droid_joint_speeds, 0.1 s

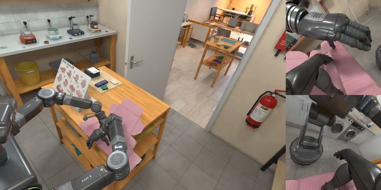R joints 100 16 -100 74 132 -84 -94, 441 -10 895, 2 -2 -100, -84 54 -3, 96, tips 19 -11 123, 21 106 124, 4 106 125, -13 107 122, -28 104 102. L joints 98 27 -103 76 125 -51 -55, 536 39 865, 2 -3 -100, -1 100 -3, 96, tips 13 12 122, 21 -105 124, 3 -107 125, -13 -107 122, -28 -104 102. Torso joints 231. Base. Camera 98 -566 1807, 63 49 -60, 67 -73 11

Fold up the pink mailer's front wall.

[0.00, 0.00, 0.00, 0.01, 0.00, 0.01, 0.01, 0.00, -0.019, -0.001, -0.010, 0.000, 0.000, 0.000, 0.000, 0.000, 0.000, 0.000, 0.000, 0.000, 0.000, 0.000, 0.000, 0.00, 0.01, 0.00, 0.01, 0.00, 0.00, 0.01, 0.08, 0.016, 0.007, 0.000, 0.000, 0.000, 0.000, 0.015, 0.015, 0.001, 0.000, 0.000, 0.000, 0.000, 0.000, 0.000, 0.000, 0.000, 0.000, 0.00]
